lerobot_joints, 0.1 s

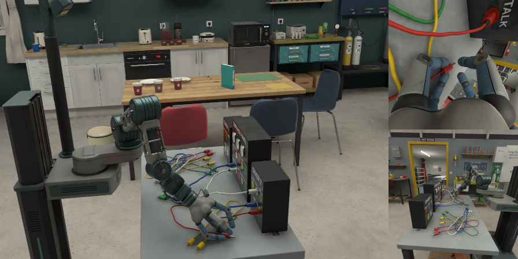R joints -6 74 52 115 -35 -24 -1, 569 -352 29, 70 -32 -64, 11 -83 54, 35, tips 0 -26 157, 28 0 157, 0 27 157, -26 0 157. Torso joints 589. Base. Camera 348 -1524 862, 9 93 -35, 99 -11 -3
{"j1.pos": -5.9, "j2.pos": 73.7, "j3.pos": 51.8, "j4.pos": 115.0, "j5.pos": -34.9, "j6.pos": -23.6, "j7.pos": -1.4, "grip.pos": 22, "thumb_x.pos": 0.0, "thumb_y.pos": -26.2, "thumb_z.pos": 157.0, "index_x.pos": 27.8, "index_y.pos": 0.0, "index_z.pos": 157.3, "middle_x.pos": 0.0, "middle_y.pos": 27.4, "middle_z.pos": 157.5, "ring_x.pos": -26.3, "ring_y.pos": 0.0, "ring_z.pos": 156.9, "t1.pos": 588.5, "forward.pos": 0.0, "left.pos": 0.0, "turn_left.pos": 0.0}

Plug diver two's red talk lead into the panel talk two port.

{"j1.pos": -5.8, "j2.pos": 73.8, "j3.pos": 52.5, "j4.pos": 114.9, "j5.pos": -35.0, "j6.pos": -23.8, "j7.pos": -1.9, "grip.pos": 8, "thumb_x.pos": 0.0, "thumb_y.pos": -15.2, "thumb_z.pos": 157.0, "index_x.pos": 17.4, "index_y.pos": 0.0, "index_z.pos": 157.3, "middle_x.pos": 0.0, "middle_y.pos": 16.1, "middle_z.pos": 157.5, "ring_x.pos": -16.3, "ring_y.pos": 0.0, "ring_z.pos": 157.0, "t1.pos": 588.3, "forward.pos": 0.0, "left.pos": 0.0, "turn_left.pos": 0.0}
